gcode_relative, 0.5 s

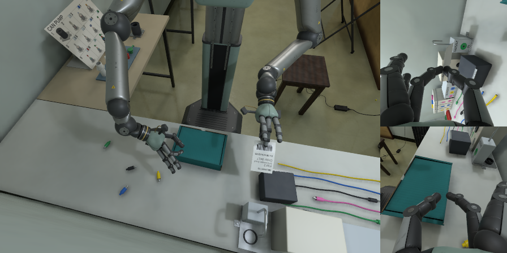R 637 -68 124, -4 82 -57, 97 17 18, 9, tips 0 -14 145, 23 101 130, 0 13 146, -23 99 132. L 588 248 205, 97 8 -24, -24 -1 -97, 0, tips 0 7 144, 23 -78 145, 0 -6 146, -23 -78 145. Base. Camera 939 74 837, -49 -15 -86, -22 97 -4

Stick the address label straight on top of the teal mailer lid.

T1 G91 G1 X0.1 Y-0.3 Z-0.1 A0.0 B0.0 C0.0 S9.5
T2 G91 G1 X-6.6 Y-89.7 Z1.5 A-0.1 B1.7 C-2.1 S0.0
